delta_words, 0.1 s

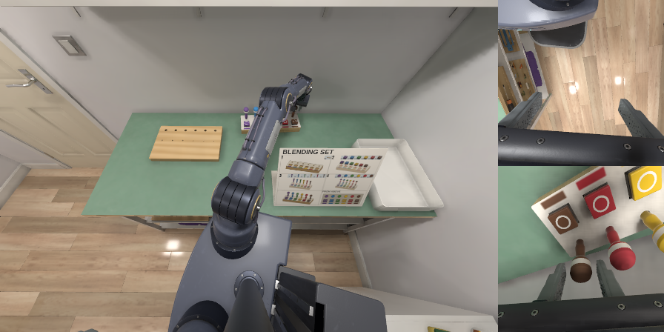R 271 676 787, 12 93 35, -95 0 32, 43. L -351 479 -191, 0 100 0, -26 0 -97, 110. Base. Head -75 60. Camera 1588, 0 87 50, 100 0 0

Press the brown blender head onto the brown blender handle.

R right 0 tipaway 0 L right 0 tipaway 0 B500500500
